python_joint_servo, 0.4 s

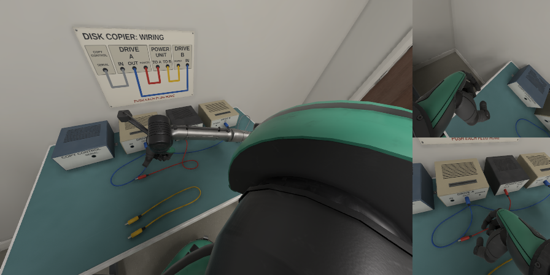R joints 31 55 -39 134 35 -99 127, 419 -180 91, 19 45 -87, 43 -83 -34, 10, tips 17 29 106, 18 65 108, 7 43 74, -10 41 66, -22 39 60. L joints 47 70 -41 118 67 -60 102, 521 203 181, 16 -75 -64, -74 -52 43, 15, tips 17 -25 106, 17 -68 108, 6 -43 74, -10 -40 66, -21 -39 59. Torso joints 259. Base. Head -50 40. Camera 102 -64 514, 42 -58 -70, -76 -65 8
right.servo_j([0.540, 0.953, -0.682, 2.341, 0.612, -1.725, 2.223])
right.gripper.move(0.010)
right.move_thumb(0.017, 0.029, 0.106)
right.move_index(0.018, 0.065, 0.108)
right.move_middle(0.007, 0.043, 0.074)
right.move_ring(-0.010, 0.041, 0.066)
right.move_little(-0.022, 0.039, 0.060)
left.servo_j([0.819, 1.219, -0.716, 2.057, 1.173, -1.044, 1.779])
left.gripper.move(0.015)
left.move_thumb(0.017, -0.025, 0.106)
left.move_index(0.017, -0.068, 0.108)
left.move_middle(0.006, -0.043, 0.074)
left.move_ring(-0.010, -0.040, 0.066)
left.move_little(-0.021, -0.039, 0.059)
torso.move(0.259)
base.move(0.000, 0.000, 0.000)
head.move(-0.866, 0.704)

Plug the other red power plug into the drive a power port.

right.servo_j([0.594, 0.931, -0.912, 2.338, 0.363, -1.587, 1.866])
right.move_index(0.018, 0.066, 0.108)
right.move_ring(-0.010, 0.041, 0.065)
right.move_little(-0.021, 0.039, 0.060)
left.move_thumb(0.017, -0.024, 0.106)
left.move_little(-0.021, -0.040, 0.059)
head.move(-0.865, 0.704)
